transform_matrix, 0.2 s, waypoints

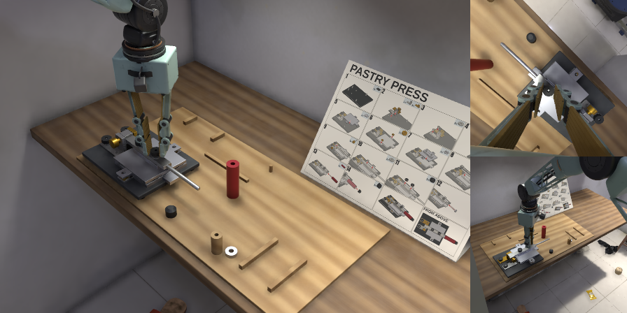R 971 -1 109, 0 -1 -100, -58 82 -1, 26. Base. Camera 382 -864 844, 56 57 -60, 71 -70 0
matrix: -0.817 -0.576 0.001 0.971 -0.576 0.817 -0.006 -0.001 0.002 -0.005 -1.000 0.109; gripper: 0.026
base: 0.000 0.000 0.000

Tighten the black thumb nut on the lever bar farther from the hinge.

matrix: -0.907 -0.422 0.004 0.971 -0.422 0.907 -0.002 -0.001 -0.002 -0.003 -1.000 0.108; gripper: 0.037
